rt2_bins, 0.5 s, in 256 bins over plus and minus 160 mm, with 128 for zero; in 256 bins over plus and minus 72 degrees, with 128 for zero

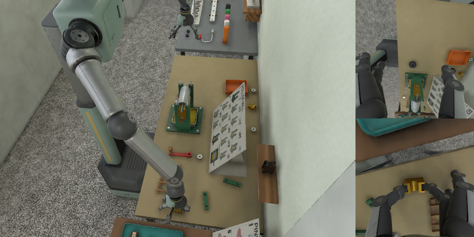R 469 -557 23, 0 -1 -100, -99 16 0, 23, tips 0 -22 144, 23 81 144, 0 19 146, -23 77 145. L 391 366 324, 0 -1 -100, 100 0 0, 126, tips 0 71 147, 23 -94 136, 0 -73 147, -23 -94 136. Base. Camera 595 -995 1277, -13 61 -78, 99 15 -5

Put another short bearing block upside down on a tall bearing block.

0 126 134 154 131 128 128 238 128 128 128 128 128 128 128 128 128 128 128 128 122 100 130 109 133 146 26 128 119 128 128 122 123 128 137 127 128 123 124 128 128 128
